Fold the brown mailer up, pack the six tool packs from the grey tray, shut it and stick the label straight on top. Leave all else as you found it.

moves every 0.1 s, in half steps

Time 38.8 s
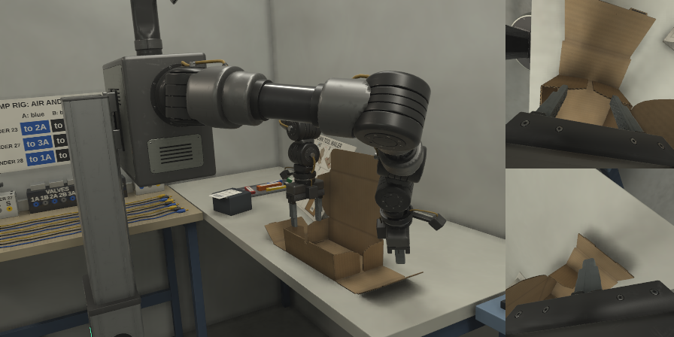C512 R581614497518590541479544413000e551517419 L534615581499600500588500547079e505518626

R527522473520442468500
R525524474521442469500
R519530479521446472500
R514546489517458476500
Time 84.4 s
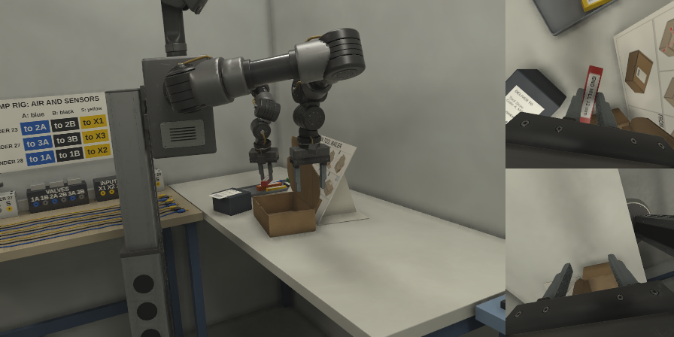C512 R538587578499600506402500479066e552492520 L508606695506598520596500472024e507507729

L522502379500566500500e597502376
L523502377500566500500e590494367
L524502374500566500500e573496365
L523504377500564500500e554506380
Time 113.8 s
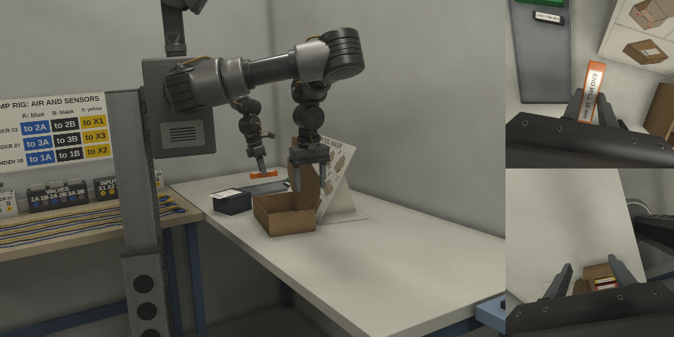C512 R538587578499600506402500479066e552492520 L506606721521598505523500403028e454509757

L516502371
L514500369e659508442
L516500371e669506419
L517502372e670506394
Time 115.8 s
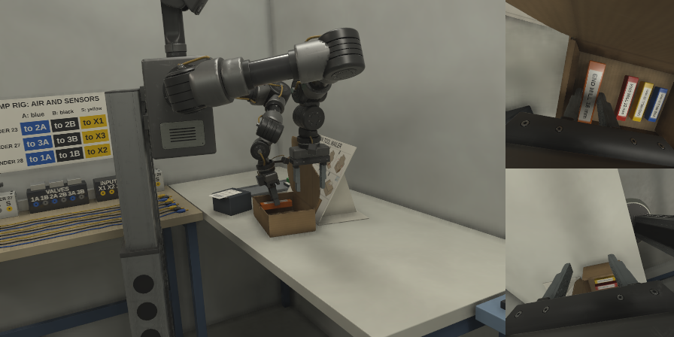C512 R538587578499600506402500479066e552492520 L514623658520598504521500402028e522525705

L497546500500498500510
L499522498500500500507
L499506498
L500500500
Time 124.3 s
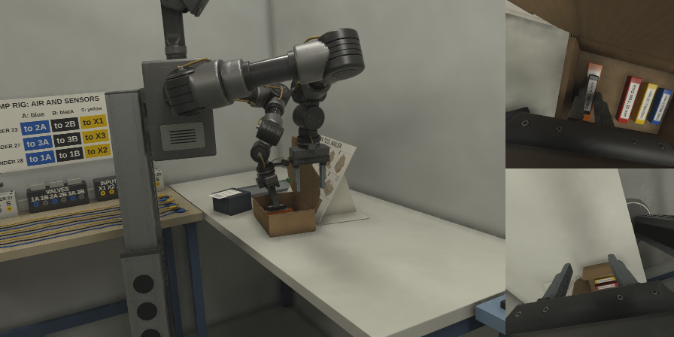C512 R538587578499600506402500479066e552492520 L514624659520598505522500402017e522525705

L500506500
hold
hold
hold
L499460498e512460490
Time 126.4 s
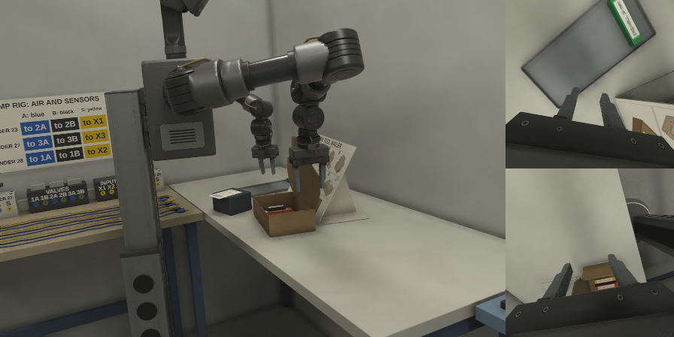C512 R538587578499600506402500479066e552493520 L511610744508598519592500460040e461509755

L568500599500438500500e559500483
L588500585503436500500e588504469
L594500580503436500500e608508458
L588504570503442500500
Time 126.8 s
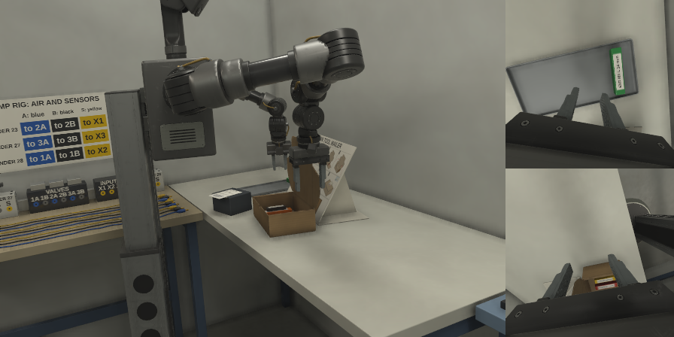C512 R538587578499600506402500479066e552492520 L527611764499598520600500505040e477510750

L578504563502448499500
L561514546502458499500
L543532530502472499500
L525536515503486500500
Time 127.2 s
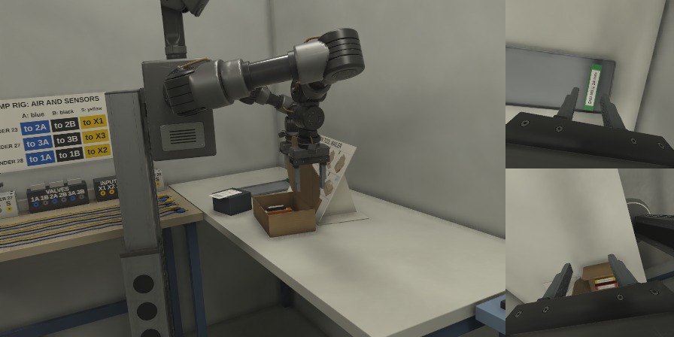C512 R538587577499600506402500479066e552492520 L539613774493598519594500533040e495518738

L514522504
L506506498
hold
hold
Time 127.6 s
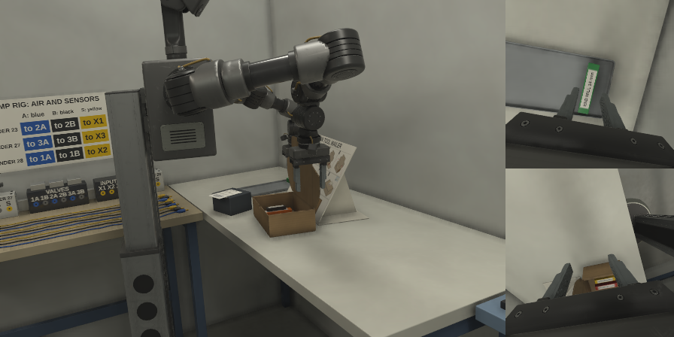C512 R538587577499600506402500479066e552492520 L541617775492598520593500537040e499521735

L500500500
hold
L498516501
L497544500
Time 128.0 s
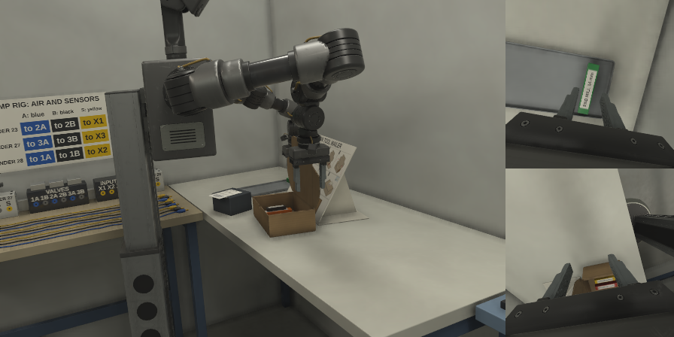C512 R538587577499600506402500479066e552492520 L541618776492598520593500537040e499522735

L497558500
L499554498
L498538501
hold
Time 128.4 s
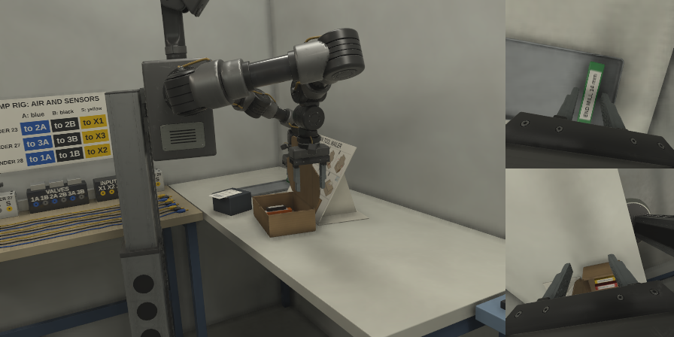C512 R538587578499600506402500479066e552492520 L541629776492598520593500537040e502531730

hold
L502498499499500498500
L502500499499500498460
L500500500500500500500
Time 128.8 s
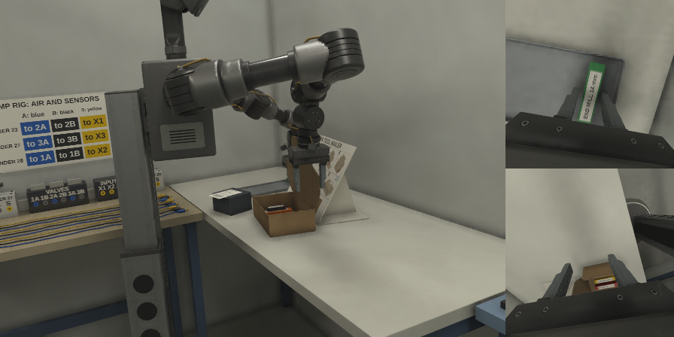C512 R538587577499600506402500479066e552492520 L541629776493598519593500537040e502532729

hold
hold
hold
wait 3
L499464498
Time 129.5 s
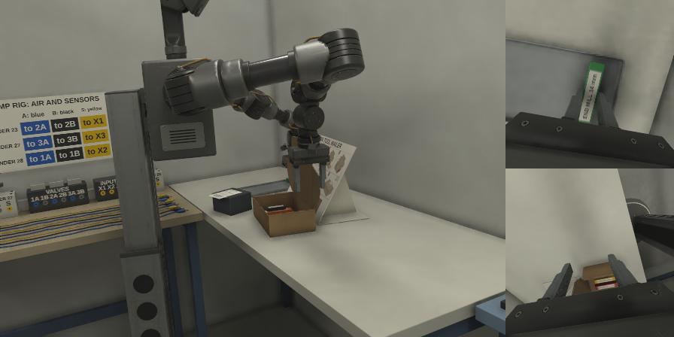C512 R538587577499600506402500479066e552492520 L541629776493598519593500537026e502532730

L495430494
L477420478500502500500
L456428459498506501500
L438440440500510500500
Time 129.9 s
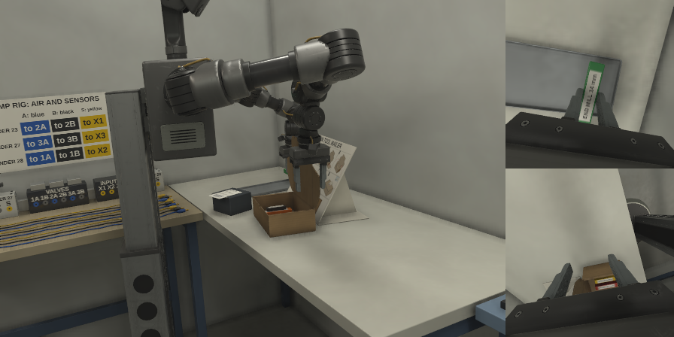C512 R538587578499600506402500479066e552493520 L537615771493598520594500535026e491517741

L422456424500514500500
L412470415498516501500
L412474412497514500500
L411476410498514501500
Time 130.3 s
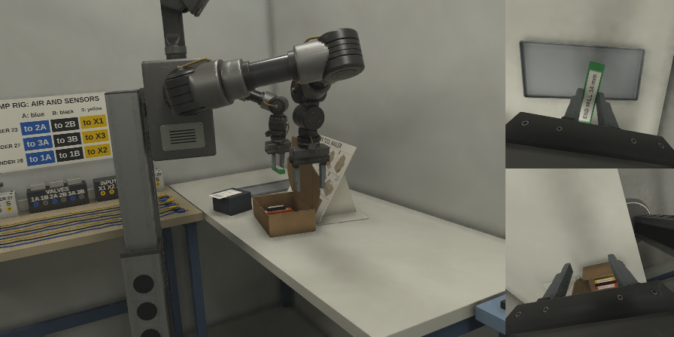C512 R538587578499600506402500479066e552493519 L520608755496598521597499525026e472511752

L410474409498514501500e444484520
L417488408498512501500
L434508407498508501500
L463518398498520504500
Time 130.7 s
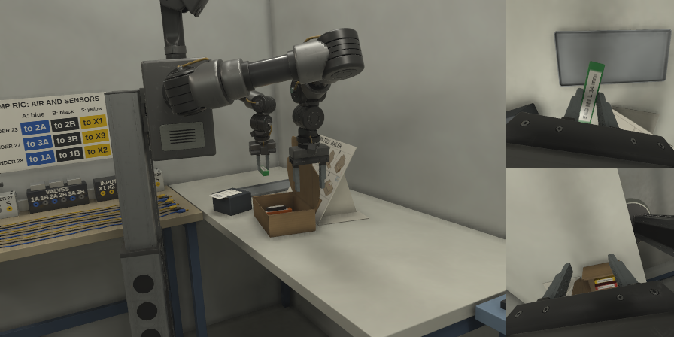C512 R538587577499600506402500479066e552492520 L503605736498598521599499516026e464510754

L497512386500544503500e579504474
L519504375498560501500e609488457
L524500374498564501500e619488444
L522498376501564502500e621500429
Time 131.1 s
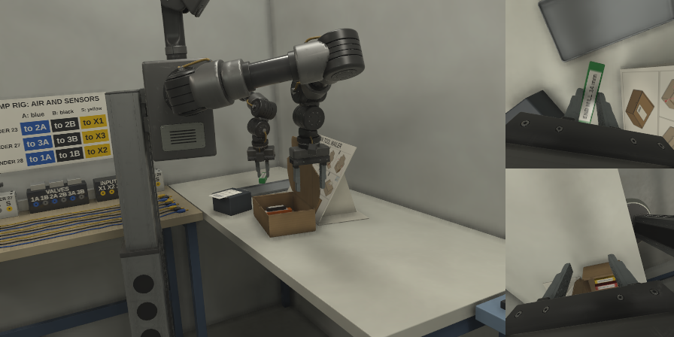C512 R538587578499600506402500479066e552493520 L505607715504598521599500485026e484509746

L521498374500564500500e627496412
L521500374498562501500e625494400
L521502377498564501500e612498390
L522500376500564500500e606492374
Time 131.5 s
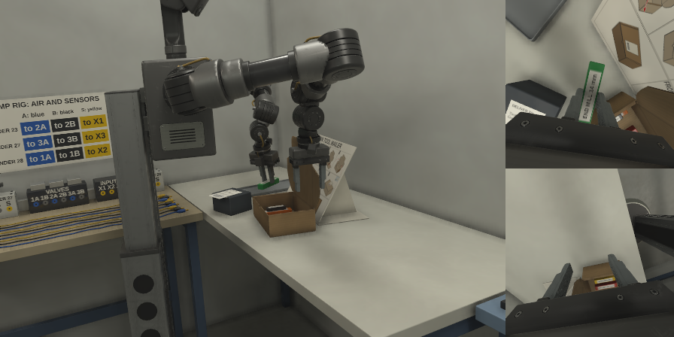C512 R538587578499600506402500479066e552493520 L510607685513598516578500437026e510509726

L521500374500564500500e591496371
L519498375500564500500e572500376
L519500378500562500500e555510387
L516500396500552500500e539510409
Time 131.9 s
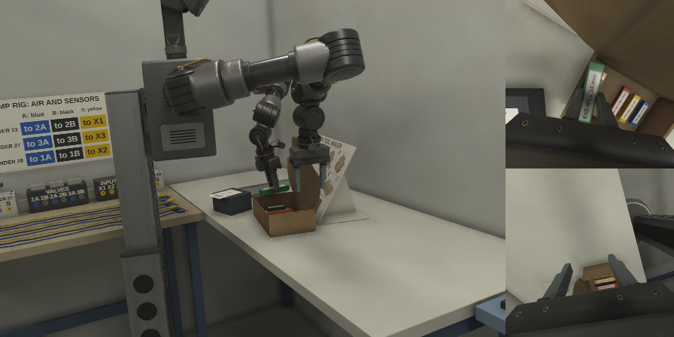C512 R538587577499600506402500479066e552493520 L514608660519598509542501409026e526509699

L513500415497542500500e525506436
L509498448497528500500
L503498479
L500498497
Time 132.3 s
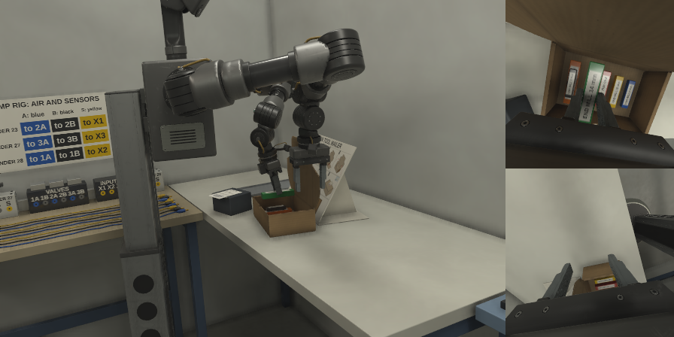C512 R538587577499600506402500479066e552493520 L516608647520598504521500402026e530510690

hold
hold
L500532500
L500568500
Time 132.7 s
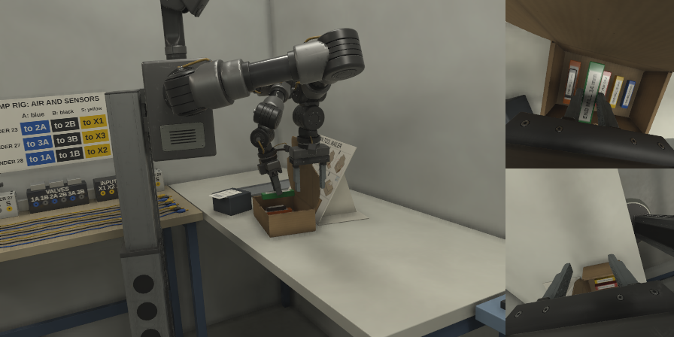C512 R538587577499600506402500479066e552493519 L517610647520598504521500402026e529512690

L498586501
L500580503
L498564501
L498546501502500499510
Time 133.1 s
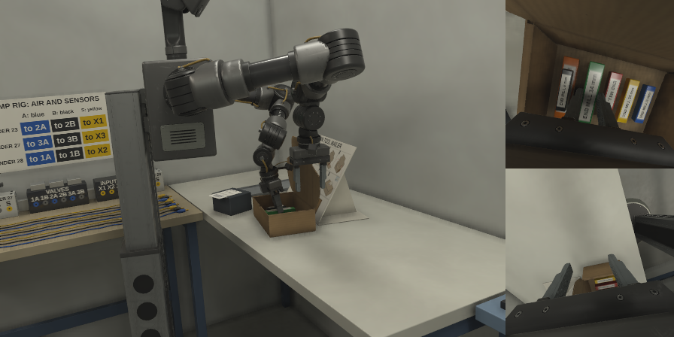C512 R538587578499600506402500479066e552493519 L516627648520598504522500402026e526529693

L499520498502500499507
L499506498
hold
hold
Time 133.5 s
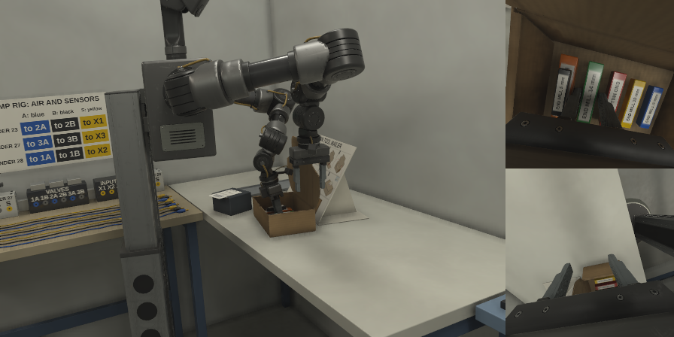C512 R538587577499600506402500479066e552493519 L516629647520598505522501402033e526531692

hold
hold
hold
R500468503499500498460 L499460498e511464494
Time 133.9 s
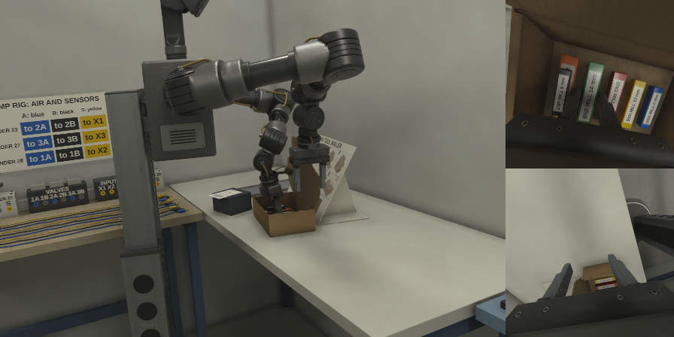C512 R538587577499600506402500479066e552493519 L516629648520598505522501402033e526531692

R499434506496500498460 L497420500e520428489
R499410508494500499460 L497396503e522402489
R498406510493500501460 L492396509500496500500e515396487
R499412508493498498460 L487410521500484500500e510390484
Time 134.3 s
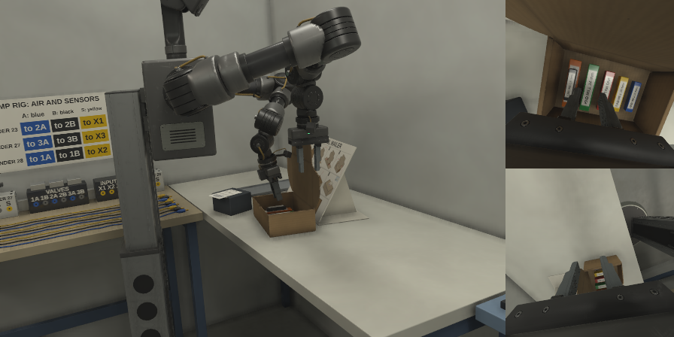C512 R538571579500600503402500479031e549478521 L516610648521598505522500403033e529513690

R499428508494498499469 L483434532500474500500e502408490
R500458503 L486464524501480502500e499446498
Le498482501
hold
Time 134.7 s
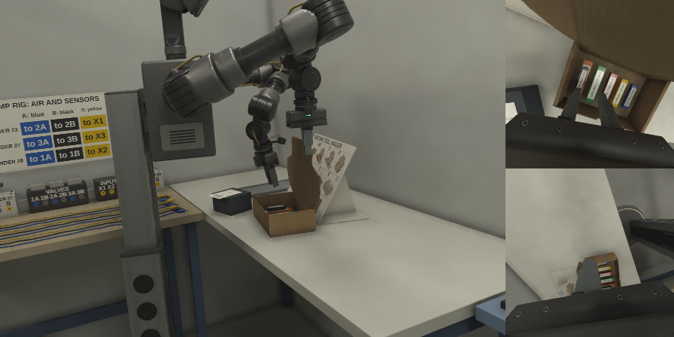C512 R538561580500600500402500478000e546471522 L513601653520598507535500406033e530501689

L502502499500500500500
hold
R498500501 L498500501
hold
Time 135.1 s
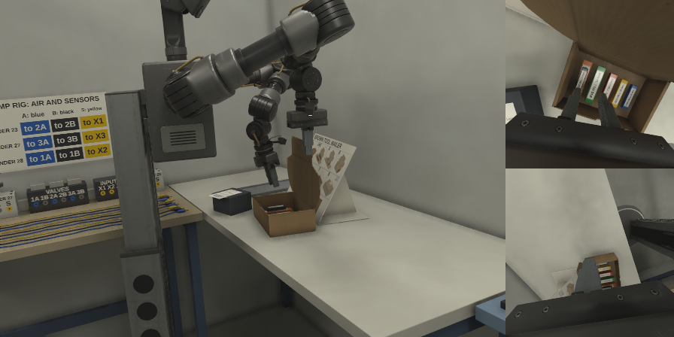C512 R538561580500600500402500478000e546471522 L513602653520598507535500406033e529501689

hold
R500500500
hold
hold
hold
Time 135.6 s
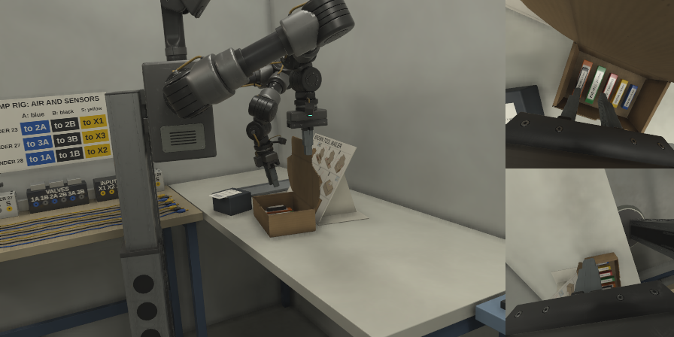C512 R538561580500600500402500478000e546471522 L513602653520598507535500406033e529501689

R500498500
hold
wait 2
B496500502
B485500508
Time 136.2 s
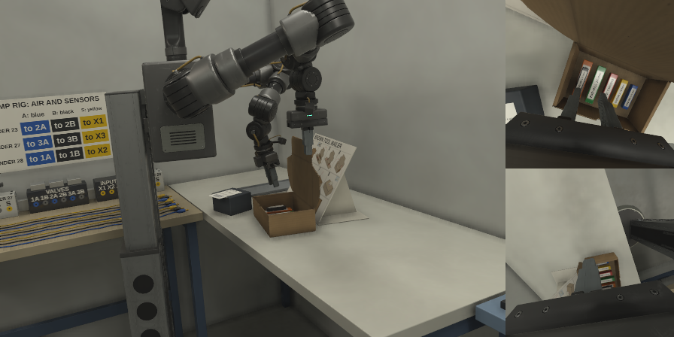C512 R538561580500600500402500478000e545471522 L513602653520598507535500406033e529501689

B469500516
B456499524
B448499530
B446498530
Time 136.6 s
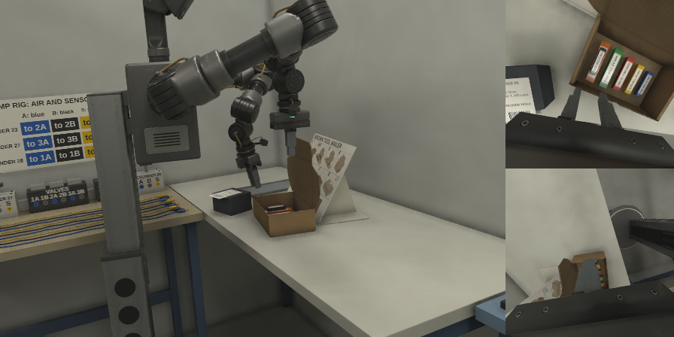C512 R522561583499600500404499472000e533471526 L492602655519598508541500409033e505501692

B449499528
B457499522
B471499515
B487500507
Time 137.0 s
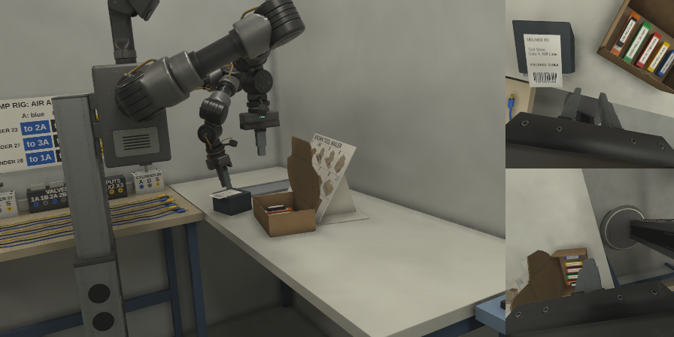C512 R502561586500600500406500465000e519471530 L468601655519598510547500412033e480501693

hold
R507502502
hold
hold
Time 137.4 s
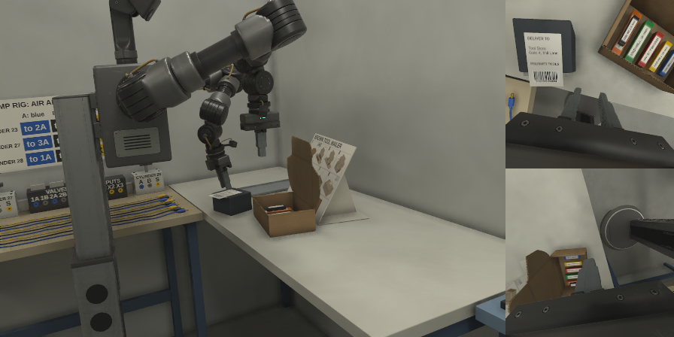C512 R503561586500600500406500465000e519471530 L469602655518598510547500412033e480501693

hold
hold
hold
hold
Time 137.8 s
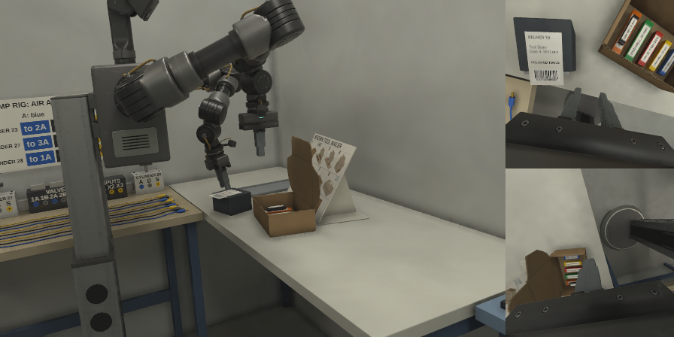C512 R503561586500600500406500465000e519471530 L468602655519598510547500412033e480501693

R513496510500502500500 L523496522487484503509
R523490522500506500500 L542488545473468504500
R536484538500508500500e493486524 L558484564463458505500
R546480550499510498500e487472534 L561484571458456503500
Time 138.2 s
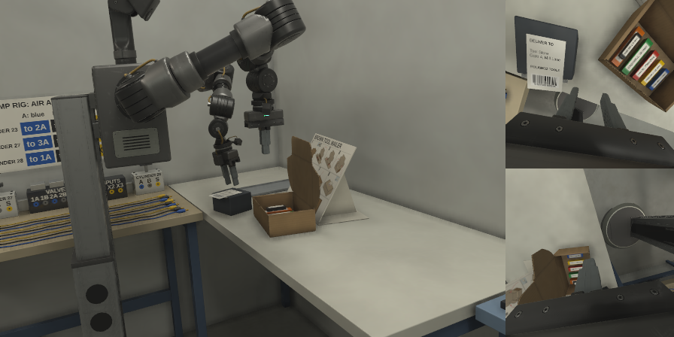C512 R508559590499600501405500468000e518470532 L476600662515599498563489423042e465501717

R553478552499510498500e485474541 L566482570458456503500
R555480548500512500500e488486546 L566482565461456503500
R558482546500512500500 L568480558461456503500
R558486548502510499500 L570482554461456503500
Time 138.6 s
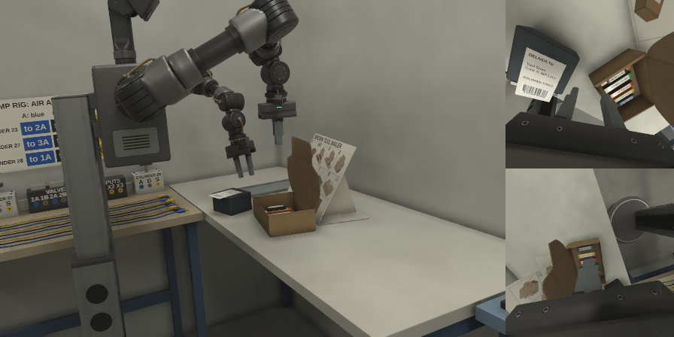C512 R519555601500600500403499476000e516466542 L490596676517595475584473452042e442504736

R556492555 L569484549461456506500
R552494561 L567488544462456510500
R552496563499500498500 L566488534463456515500
R552498561 L566490524463458518500e512516495
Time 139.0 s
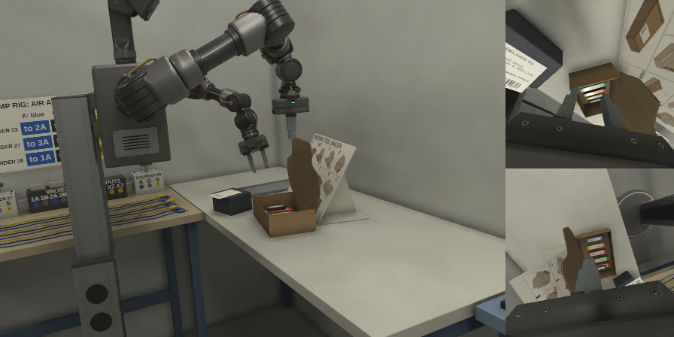C512 R530553613500600500402500478000e514468555 L504593685521587455595471490042e436509739

R550500557 L566490518464458519500
R548502556 L568490517464458519500
R542504551 L570490515463458518500
R533508543 L568490517464458516500
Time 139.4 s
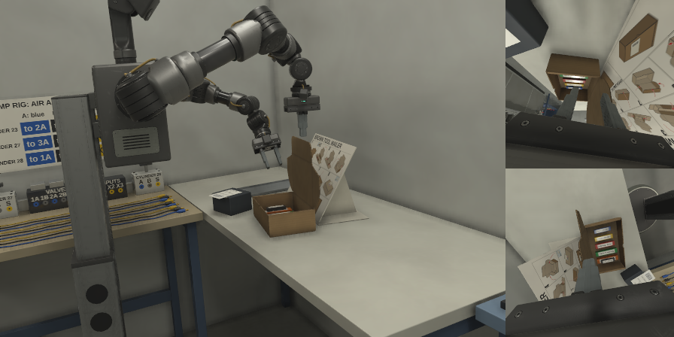C512 R540554625500600500402500478000e509472571 L518591689526576440596487524042e440514737

R520516528 L560492516469462515500
R510522512 L549492512475470513500
L528494506485482507500
R500506497
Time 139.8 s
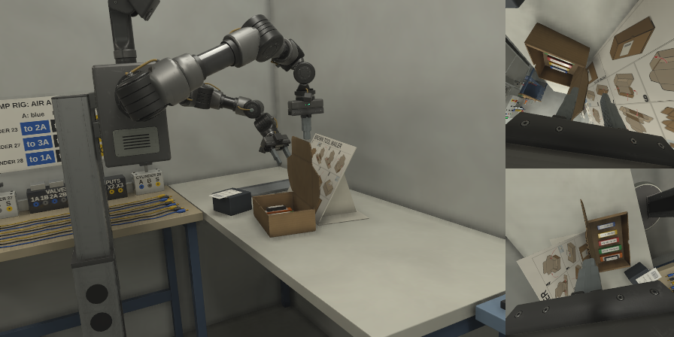C512 R543557629500600500402500478000e508476577 L528590692532567434589502545042e444519734

hold
hold
hold
hold
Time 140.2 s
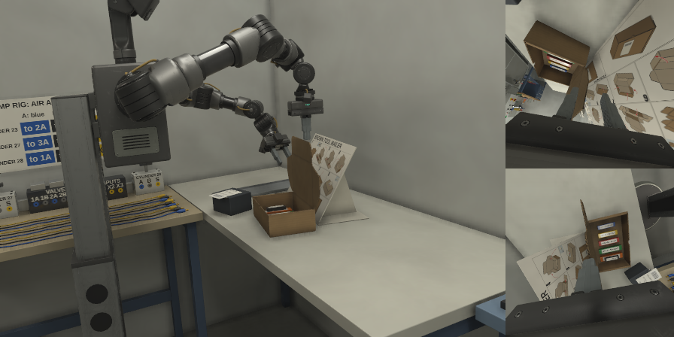C512 R542557629500600500402500478000e508476576 L528590692533567434589502546042e443519735

R502500499
R503500497
hold
hold
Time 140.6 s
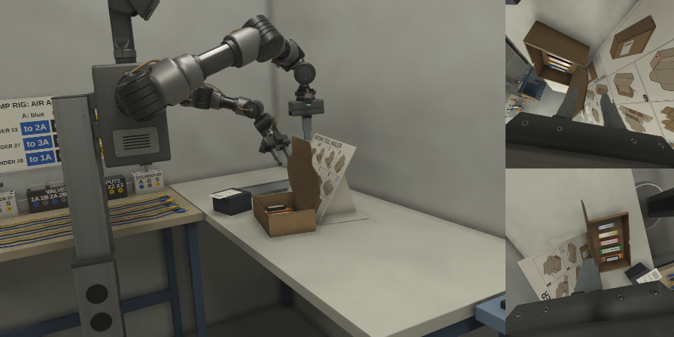C512 R543557628500600500402500478000e508476577 L528590692533567434589502546042e443519735

L500500500
hold
hold
R496502498
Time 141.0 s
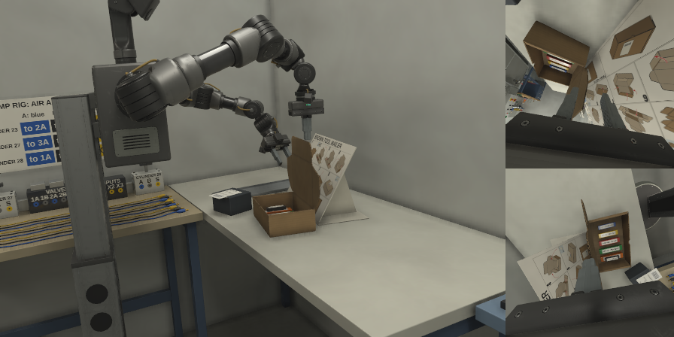C512 R543557628500600500402500478000e508476577 L528590692533567434589502546042e443519735

R492506496
R492508496
R495508497500502500500
R487506497
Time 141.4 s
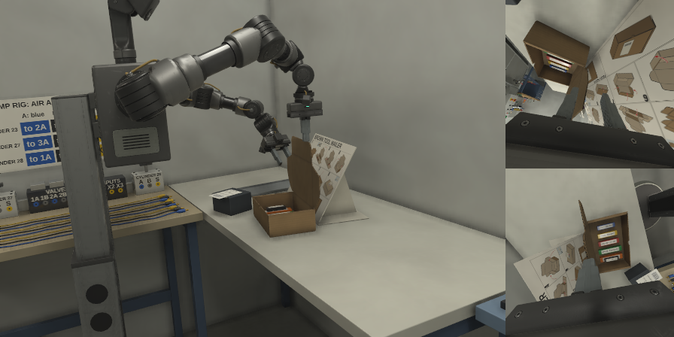C512 R542559628500600500402500479000e509476575 L528590692533567434589502546042e443519735

R474506493
R462510492
R458512490e508492475
R450520489e511496473
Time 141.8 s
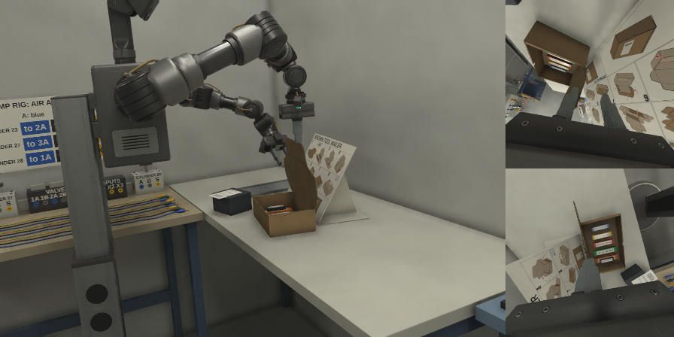C512 R534559626501600500402501479000e511474571 L528590692533567434589502546042e443520735

R443530487e514504473
R440542487500500503500e517516476
R444556489e517526483
R462568492
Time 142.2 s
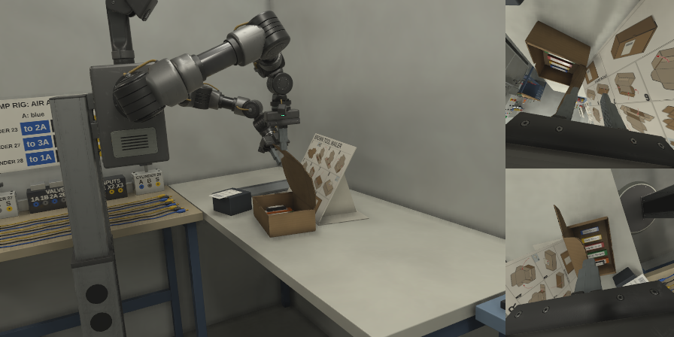C512 R521566624501600500402501479000e513475566 L527589691533567434589501546042e443520735

R476574496
R489572499
R497570500
R510568502
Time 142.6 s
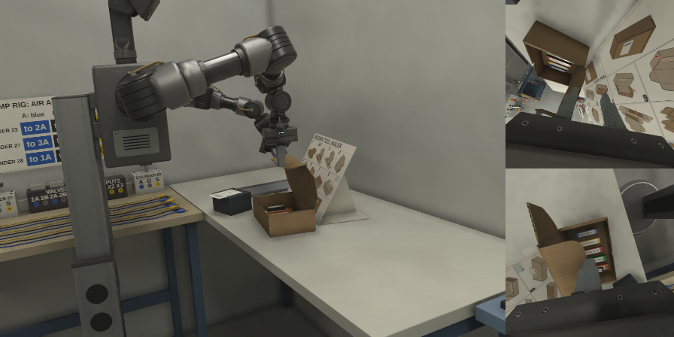C512 R519578623500600500402500480000e516484566 L528590692533567434589502546042e443520735

R519564505
R518542503
R506512501
R491470495
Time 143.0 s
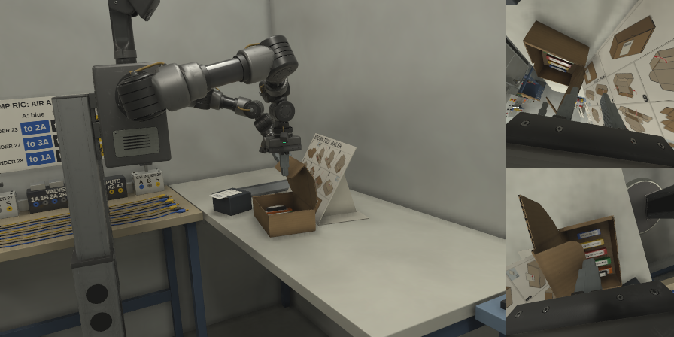C512 R522586624500600500402500479000e517490568 L528590692533567434589502546042e443519735

R475434489500500500540e495448481
R471412480502500499540e493430469
R475412469504500499540
R496446454516498497540
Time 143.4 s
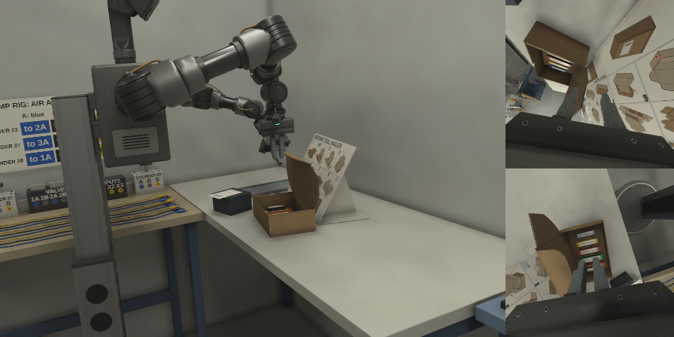C512 R517569619501600503402502479020e516478561 L528590692533567434589502546042e443519735

R519484441529496494529
R534508431536496494500
R537512426538496492500
R534512425538496492500
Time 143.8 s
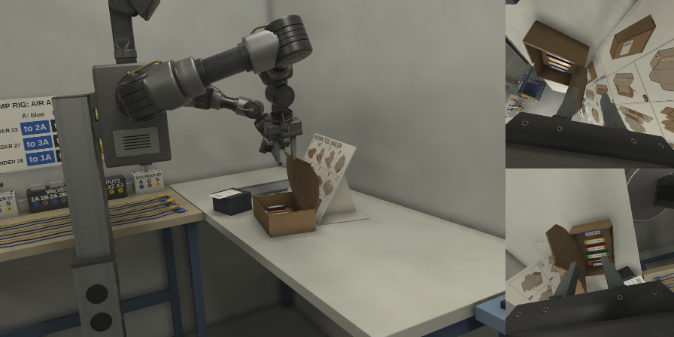C512 R524570605506596528403512478042e523482532 L528590692533567434589502546042e443519735

R534510428538494492500e496550338
R534512434536494491500e482556346
R536516440536496494500e472562355
R540526454533502502500e471568386
